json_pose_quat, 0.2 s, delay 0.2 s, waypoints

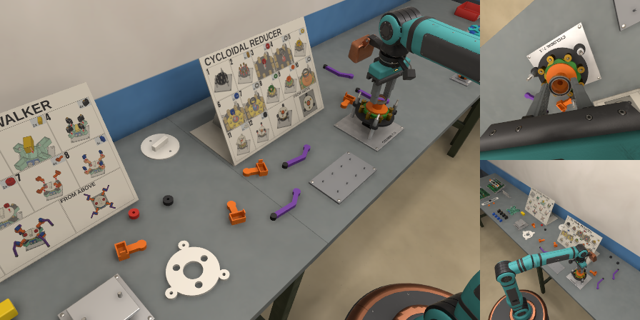R 620 -63 122, 1 -13 -99, -7 99 -13, 41. Base. Camera -38 772 741, 63 -36 -69, -43 -90 7
{"arm": {"position": [0.620, -0.063, 0.122], "rotation": [0.001, -0.035, 0.997, -0.068], "gripper": 0.041}, "base": [0.000, 0.000, 0.000]}

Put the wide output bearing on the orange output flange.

{"arm": {"position": [0.621, -0.061, 0.118], "rotation": [0.002, -0.035, 0.996, -0.078], "gripper": 0.031}}
